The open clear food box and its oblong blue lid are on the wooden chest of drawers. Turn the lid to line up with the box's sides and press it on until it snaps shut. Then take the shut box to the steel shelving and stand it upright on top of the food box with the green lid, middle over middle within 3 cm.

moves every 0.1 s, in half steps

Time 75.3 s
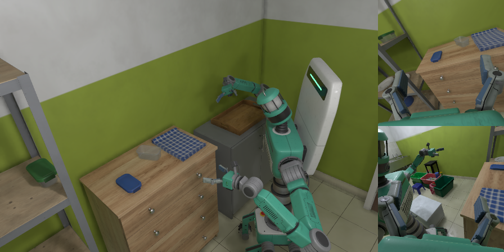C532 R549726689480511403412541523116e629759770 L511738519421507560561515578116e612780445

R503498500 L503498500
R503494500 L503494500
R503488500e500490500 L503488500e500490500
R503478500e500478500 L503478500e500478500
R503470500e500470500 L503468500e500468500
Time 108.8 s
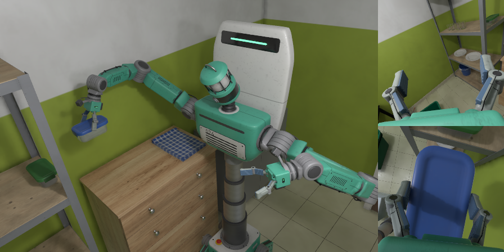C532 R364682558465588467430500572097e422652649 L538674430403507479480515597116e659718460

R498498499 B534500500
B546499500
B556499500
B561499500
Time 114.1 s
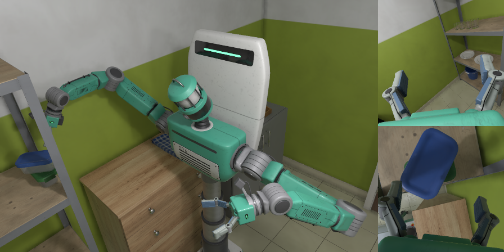C532 R325680531455587482463500593116e392645612 L503675396403507479480515597116e624717425

R513500513501492498500
hold
hold
hold
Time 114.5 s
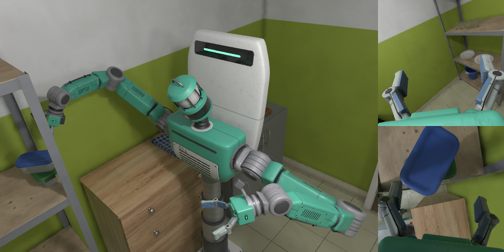C532 R326680532455588481461500592116e392646615 L502675396403507479480515597116e624717425

hold
hold
hold
hold
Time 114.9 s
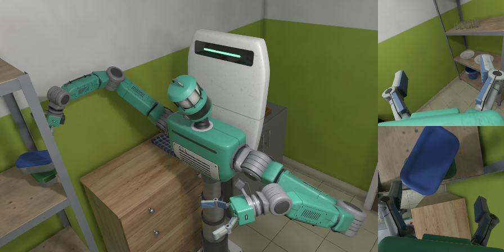C532 R326680532455588481461500592116e392646615 L502675396403507479480515597116e624717425

hold
hold
hold
hold
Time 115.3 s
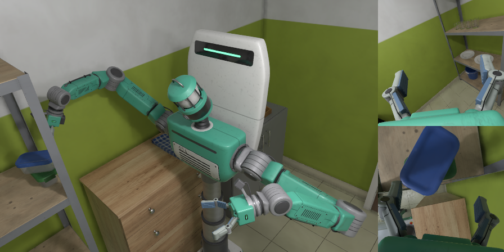C532 R326680532455588481461500592116e392646615 L503675396403507479480515597116e624717425

done
